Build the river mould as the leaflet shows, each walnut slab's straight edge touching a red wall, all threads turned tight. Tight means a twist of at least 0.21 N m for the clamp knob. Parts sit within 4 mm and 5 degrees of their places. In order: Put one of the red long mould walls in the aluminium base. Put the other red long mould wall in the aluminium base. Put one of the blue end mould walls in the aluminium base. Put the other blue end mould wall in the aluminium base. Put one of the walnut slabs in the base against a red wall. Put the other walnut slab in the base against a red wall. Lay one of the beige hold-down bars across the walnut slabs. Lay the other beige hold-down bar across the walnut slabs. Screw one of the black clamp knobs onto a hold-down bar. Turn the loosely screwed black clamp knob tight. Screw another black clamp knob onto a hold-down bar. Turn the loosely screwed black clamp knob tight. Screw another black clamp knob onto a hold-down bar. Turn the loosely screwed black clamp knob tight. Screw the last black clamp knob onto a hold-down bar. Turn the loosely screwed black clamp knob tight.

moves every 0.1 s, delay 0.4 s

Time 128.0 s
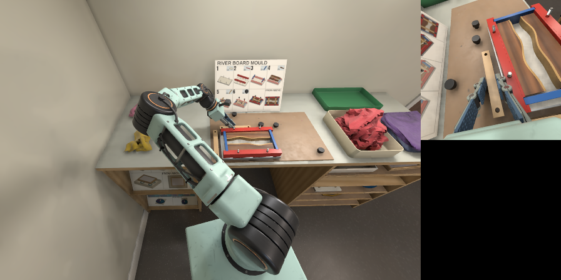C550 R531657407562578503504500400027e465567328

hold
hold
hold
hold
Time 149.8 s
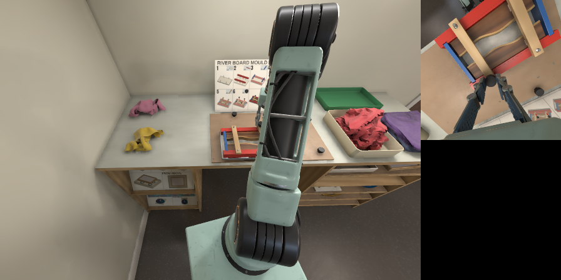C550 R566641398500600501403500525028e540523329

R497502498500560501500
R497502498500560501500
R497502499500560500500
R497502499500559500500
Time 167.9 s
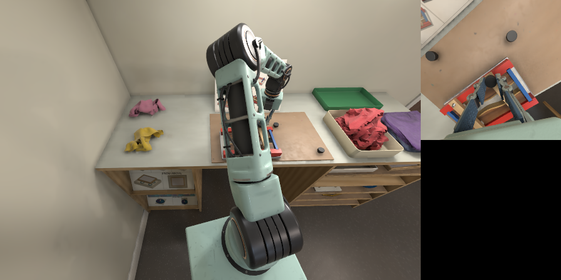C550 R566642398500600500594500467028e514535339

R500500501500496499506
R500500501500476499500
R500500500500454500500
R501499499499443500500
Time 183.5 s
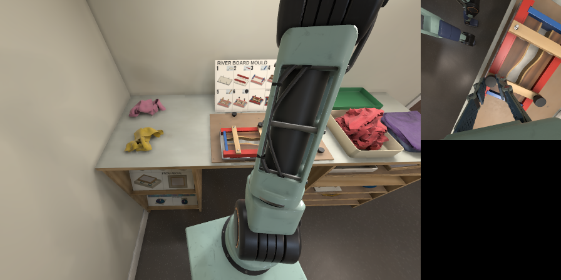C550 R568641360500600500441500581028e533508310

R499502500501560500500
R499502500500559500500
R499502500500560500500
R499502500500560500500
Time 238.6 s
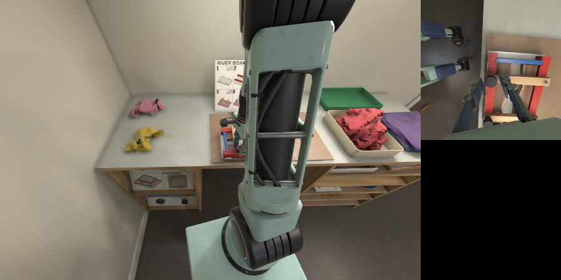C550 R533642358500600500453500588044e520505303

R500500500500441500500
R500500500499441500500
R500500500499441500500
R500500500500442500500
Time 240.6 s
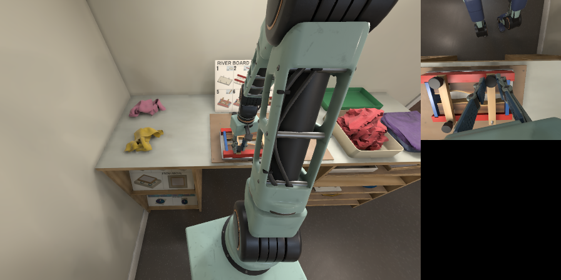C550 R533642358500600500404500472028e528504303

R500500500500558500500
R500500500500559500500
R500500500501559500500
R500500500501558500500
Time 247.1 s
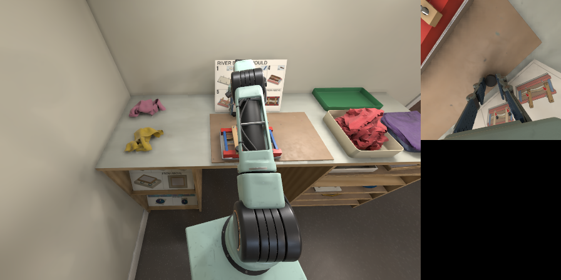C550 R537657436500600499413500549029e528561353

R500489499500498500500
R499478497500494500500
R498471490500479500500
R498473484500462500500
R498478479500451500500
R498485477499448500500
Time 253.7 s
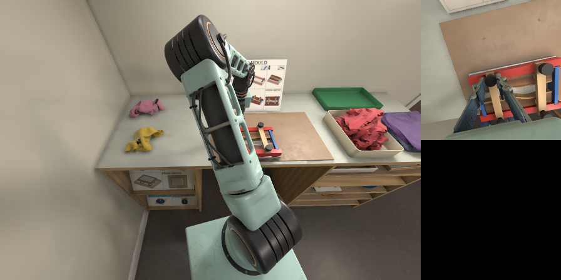C550 R531641396500600500600500500028e495530328

R500501500500500500509
hold
hold
R500500500500487500507
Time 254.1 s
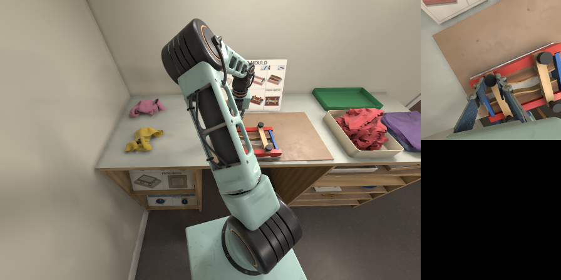C550 R531641396500600500599500490028e494531328

R500500500500463500500
R501500500500447500500
R500500500500443500500
R500500500500441500500
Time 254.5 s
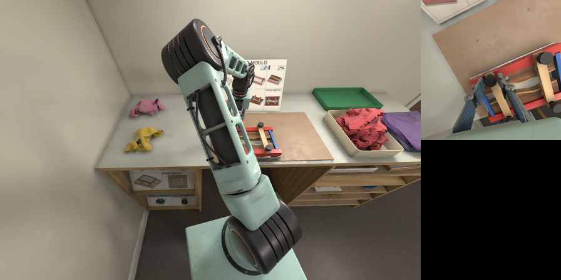C550 R531641396500600500600500490037e493531328

R500500500500441500500
R500499500500442500500
R500499501500441500500
R500500500499442500500
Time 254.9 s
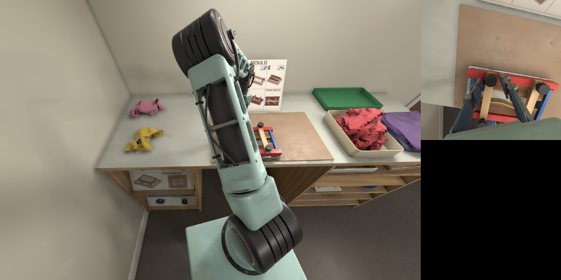C550 R531642396500600500583500556044e500526327

R500500500499441500500
R500500500500441500500
R500500500500442500500
R500500500500442500500
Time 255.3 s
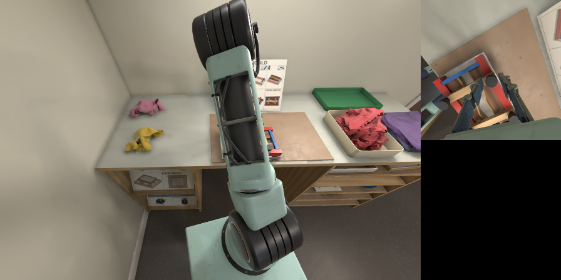C550 R531641396500600500507500600044e509522327

R500500500499442500500
R500500500499442500500
R500500500500442500500e514499500
R500500500500442500500
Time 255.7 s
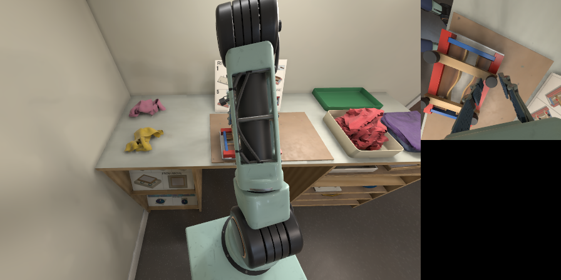C550 R531641396500600500426500567044e517520326

R500500500499441500500
R500500500499442500500
R500500500500442500500
R500500500500442500500
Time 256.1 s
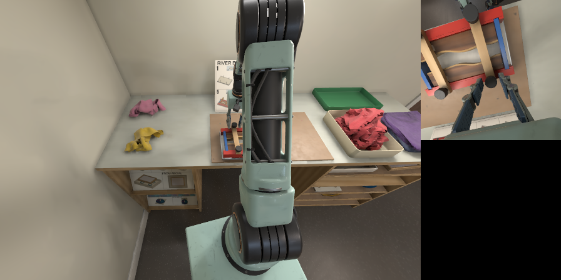C550 R531641396500600500401500484044e524519326

R500500500500442500500
R500501500500455500475
hold
R500500500500511500500
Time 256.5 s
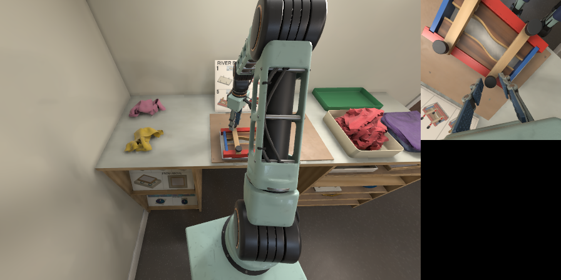C550 R531641396501600500451500413044e531519325

R500500500500538501500
R500500499500554501500
R500500499499559500500
R500500499499559500500
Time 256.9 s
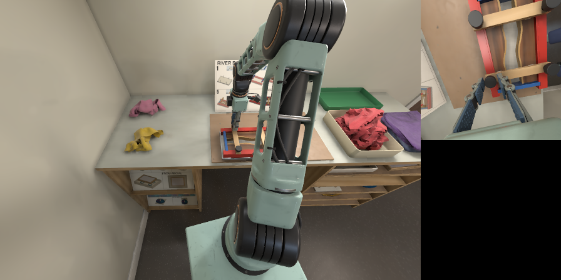C550 R531641396501600500510500401036e537519325

R500500499500559500500
R500500499500559500500
R500500499500559500500
R500500499500559500500
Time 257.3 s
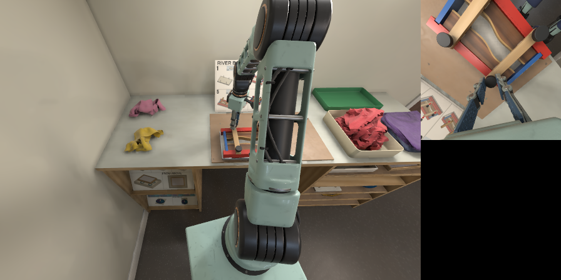C550 R531641396500600500453500412028e531519326

R500500499500559500500
R500500499500558500500
R500500499500558500500
R500500499501558500500
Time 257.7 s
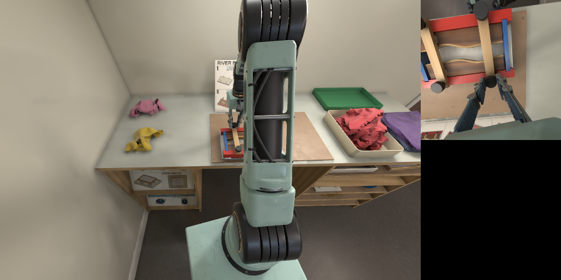C550 R531642396500600500402500482028e524519326

R500500499501559500500e479505500
R500500499501558500500
R500500499500559500500
R500500499501557500500
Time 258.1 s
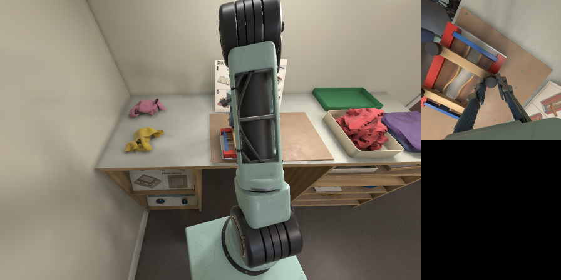C550 R531642396500600499432500573028e516521326

R500500498501557500500
R500500498500559500500
R500500498500558499500
R500500498500558499500
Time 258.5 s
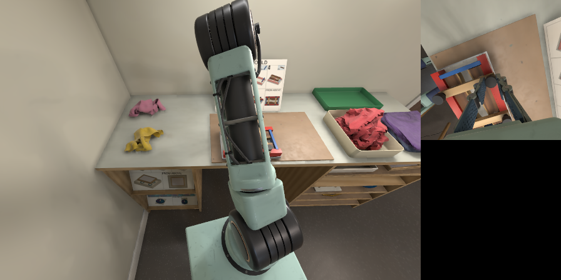C550 R531642396500600500516500599028e508523327

R500500498500559500500
R500500498500545500500
R500499498499521499500
hold
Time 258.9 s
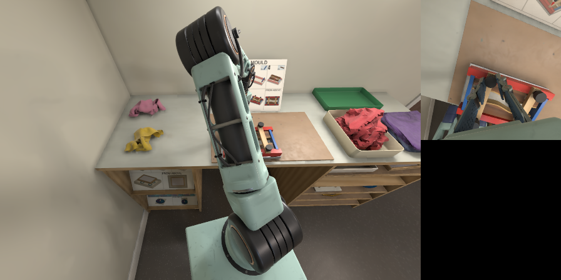C550 R531642396499600500580500560028e500527327

hold
R500499498500499500510
R500499498500499500509
hold
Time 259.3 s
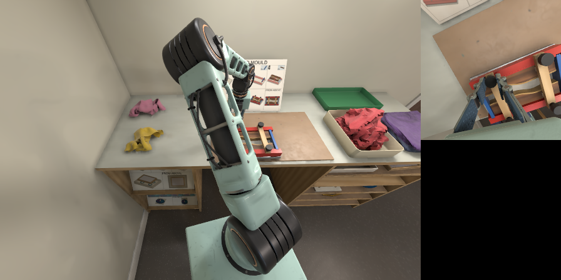C550 R531642396500600501599500490028e494530328

hold
R500501500499496500507
R500501500499475500500
R500500501500453500500
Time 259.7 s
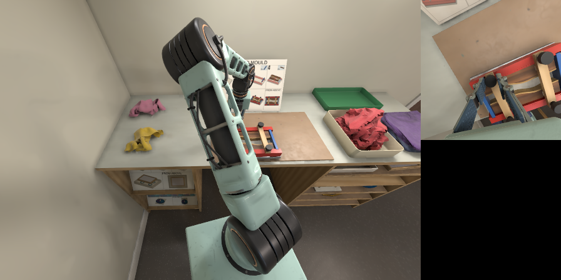C550 R531641396500600501599500489036e494530328

R500499500500443500500
R501500500500441500500
R500500500500441500500e516491498
R500500500500441500500
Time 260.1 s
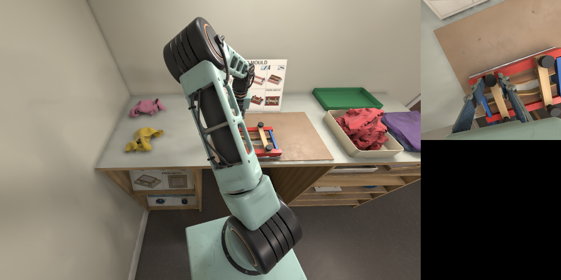C550 R531642396500600500600500497039e495530328

R500500500500442500500
R500500501500442500500
R500500500500441500500
R500499500500441500500
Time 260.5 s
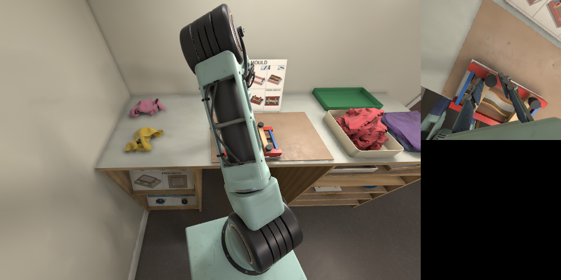C550 R531642396500600500559500581044e503525327

R500500500499442500500
R500500500499442500500
R500500500500441500500
R501500500500442500500
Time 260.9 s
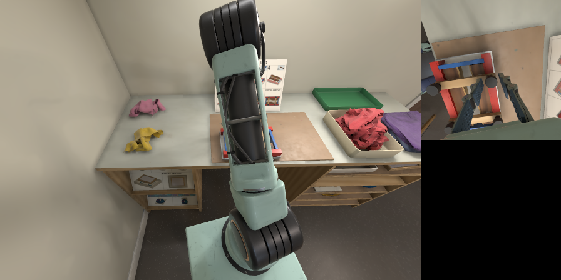C550 R531642396500600500473500596044e511522326

R500500500499443500500
R500500500499442500500
R500500500500441500500
R500500500500442501500
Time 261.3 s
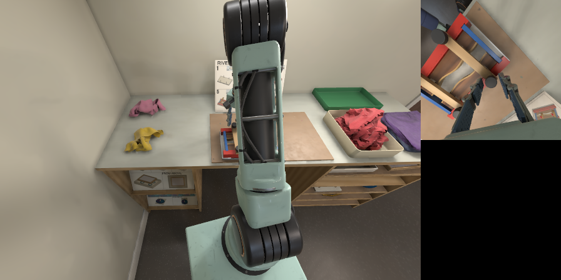C550 R531642396500600500408500538044e519520326

R500500500500441500500
R500500500500442500500
R500500500500441500500
R500500500500446500475
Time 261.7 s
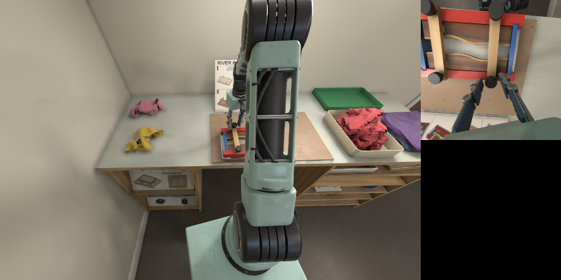C550 R531642396500600500412500453044e527519326

R500500500500468500500
R500500500500496500500
R500500500500526500500
R500500499500548500500
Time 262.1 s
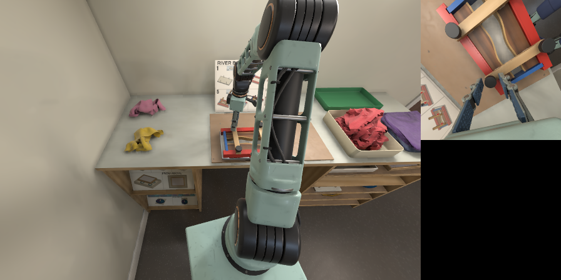C550 R531641396500600500483500402044e535519325

R500500499500557500500
R500500499500559500500e479500502
R500500499500558500500
R500500499500559500500
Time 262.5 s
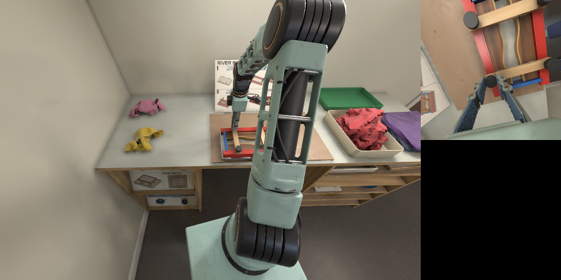C550 R531642396500600500502500400028e536519325

R500500499500559500500
R500500499500558500500
R500500499500558500500
R500500499500558500500
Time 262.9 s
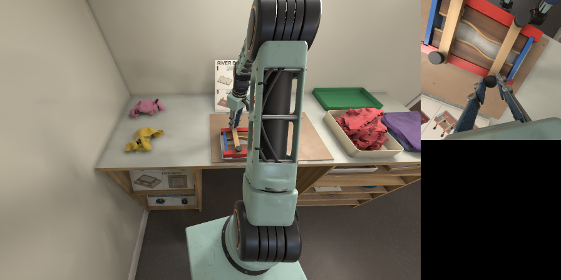C550 R531642396500600500426500432028e528519326

R500500499501558500500
R500500499501559500500
R500500499500558500500
R500500499500558501500
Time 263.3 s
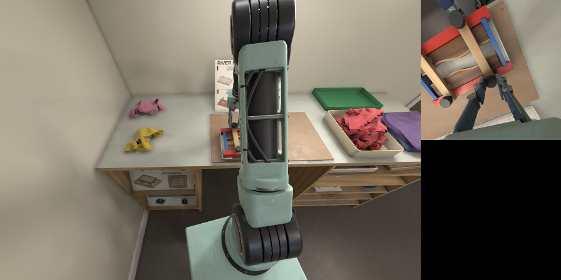C550 R531642396500600500404500527028e520520326

R500500499501559500500
R500500499501558500500
R500500499501558500500
R500500498500558500500
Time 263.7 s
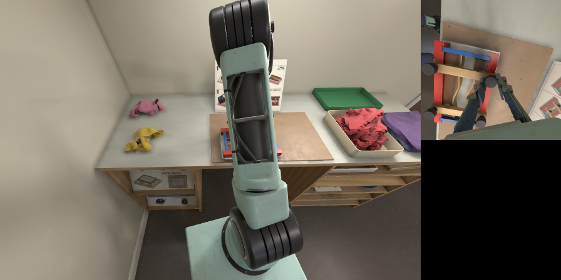C550 R531642396500600500460500591028e513522327

R500500498500559499500e477511501
R500500498500559499500
R500500498500558499500
R500500498500554499500
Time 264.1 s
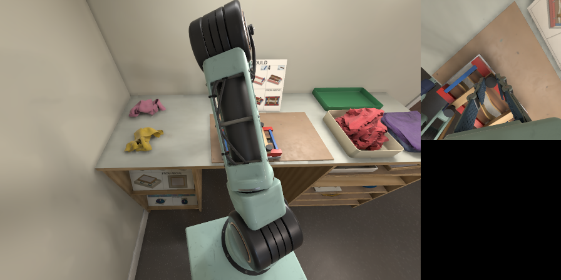C550 R531642396499600500546500589028e505524327

R500500498500533499500
R500500498500511499500
hold
hold
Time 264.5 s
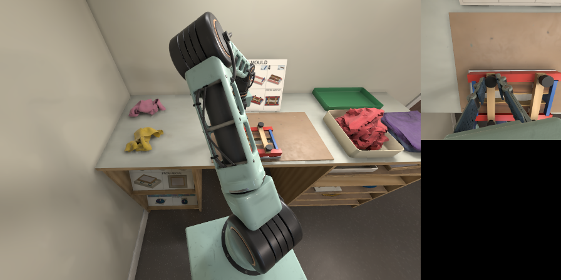C550 R531642396499600500598501519028e496529328

R500500498499499500510
R500500498499499500509
R500500500500500499500
hold
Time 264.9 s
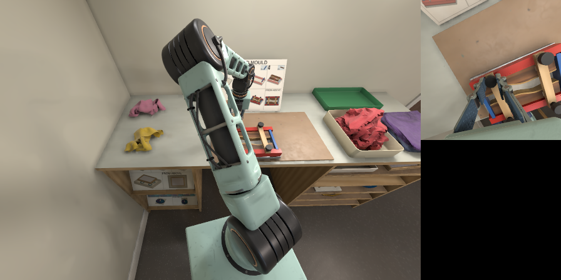C550 R531642396500600501599500489028e494531328

R500500500500496500507
R501500500500475500500
R501500500500453500500
R500500500500443500500
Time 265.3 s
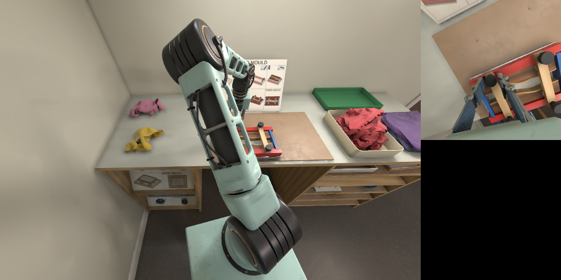C550 R531642396500600500599500489037e494531328

R500500500500441500500
R500500500500441500500
R500500500500442500500
R500500500499441500500
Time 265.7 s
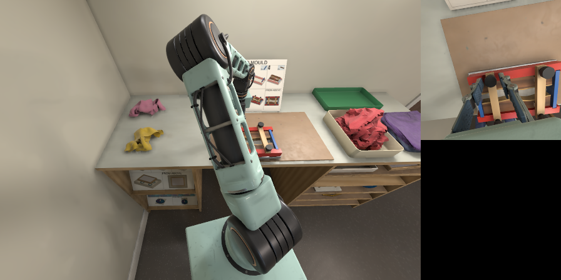C550 R531642396500600500599500516044e497528328

R500499500499441500500e515494499
R500500500500440500500
R500500500500441500500
R500500500500442500500
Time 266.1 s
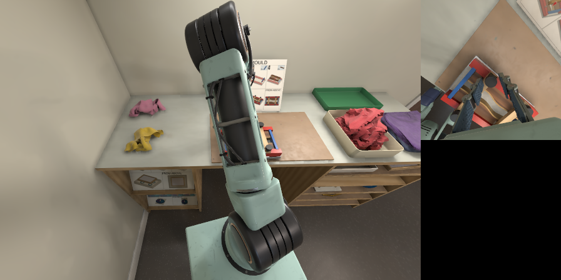C550 R531642396500600500550500587044e506524327

R500500500500441500500
R500500500500442500500
R500500500499441500500
R500500500499441500500
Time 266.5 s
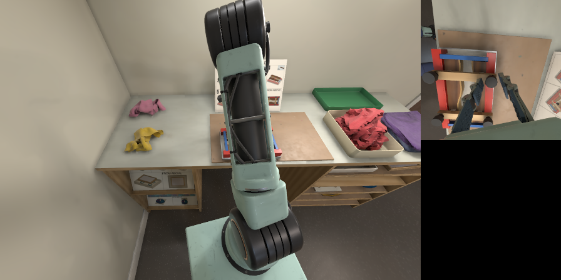C550 R531642396500600500463500593044e513521327

R500500500500442500500
R500499500500442500500
R500500500500441500500
R500500500500443500500
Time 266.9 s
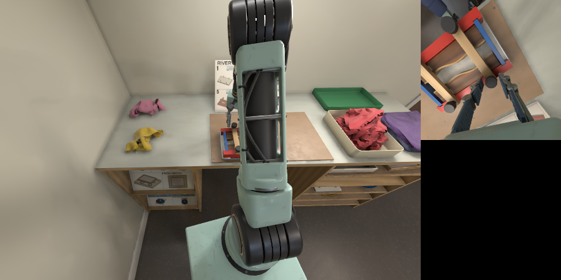C550 R531642396500600500401500517044e521520326

R500500500499441500500
R500500500499442500500
R500501500500446500475
R500500500500468500500
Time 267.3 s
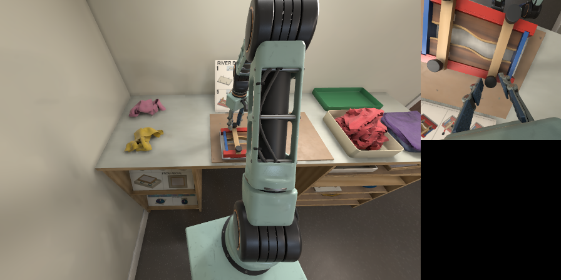C550 R531642396500600500425500434044e529519326

R500500500500495500500
R500500500500525500500
R500500499500548500500
R500500499500558500500
